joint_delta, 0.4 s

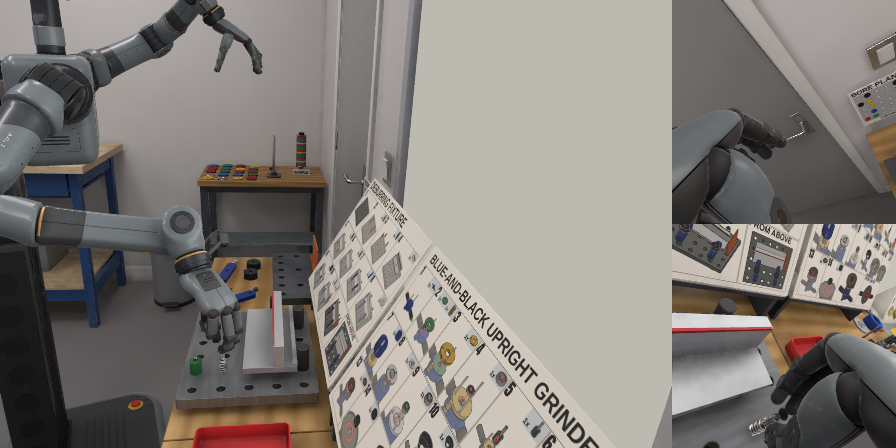R joints -37 45 14 111 11 -67 76, 309 -615 917, -1 -1 -100, 35 -94 1, 18, tips 16 30 123, 25 64 125, 6 64 125, -13 42 58. L joints 101 57 -54 96 -100 99 -121, 511 33 1384, 0 0 -100, -100 0 0, 96, tips 17 13 122, 29 -106 123, 6 -107 125, -18 -107 121. Torso joints 779. Base. Camera 160 -1385 1412, 41 85 -32, 91 -42 4

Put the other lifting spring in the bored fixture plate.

R534553444582523436465503t501499500i501502500m500502500r500498508 L500500500499500500499500 B500500500
